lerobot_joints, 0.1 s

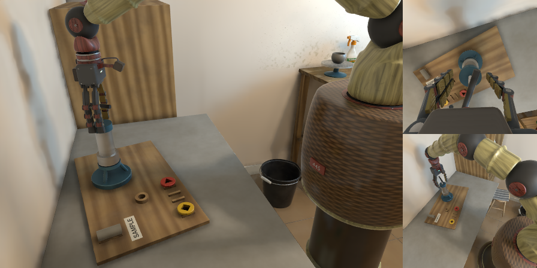R joints 24 54 14 50 0 61 -5, 761 -318 1075, 0 1 -100, -32 -95 -1, 87. Torso joints 413. Base. Camera 751 545 1441, -30 -84 -46, -94 35 -2
{"j1.pos": 23.7, "j2.pos": 54.3, "j3.pos": 14.4, "j4.pos": 49.6, "j5.pos": 0.5, "j6.pos": 61.4, "j7.pos": -5.2, "grip.pos": 66, "t1.pos": 412.9, "forward.pos": 0.0, "left.pos": 0.0, "turn_left.pos": 0.0}

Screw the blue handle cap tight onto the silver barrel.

{"j1.pos": 23.7, "j2.pos": 53.9, "j3.pos": 14.6, "j4.pos": 49.9, "j5.pos": 0.3, "j6.pos": 60.9, "j7.pos": -33.7, "grip.pos": 66, "t1.pos": 412.9, "forward.pos": 0.0, "left.pos": 0.0, "turn_left.pos": 0.0}
